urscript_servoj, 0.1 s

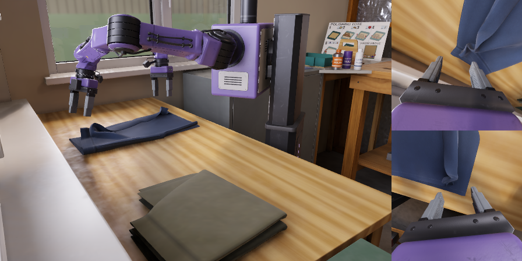R joints 86 27 92 101 61 102 -45, 448 -10 881, -7 14 -99, 100 -6 -8, 65. L joints 112 53 57 90 57 99 -88, 562 376 883, 6 29 -95, -100 5 -4, 65. Torso joints 686. Base. Camera -319 1185 1188, 42 -84 -33, -90 -44 -2
servoj([1.4963, 0.4736, 1.6096, 1.7640, 1.0574, 1.7796, -0.7788]) # right
rq_move(78) # right
servoj([1.9505, 0.9179, 1.0017, 1.5647, 0.9949, 1.7193, -1.5363]) # left
rq_move(77) # left
set_torso([0.686])
set_base([0.000, 0.000, 0.0000])

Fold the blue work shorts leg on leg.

servoj([1.4971, 0.4422, 1.5923, 1.7993, 0.9900, 1.8133, -0.5404]) # right
rq_move(69) # right
servoj([1.9737, 0.9609, 0.9707, 1.6374, 0.9691, 1.6707, -1.6611]) # left
rq_move(69) # left
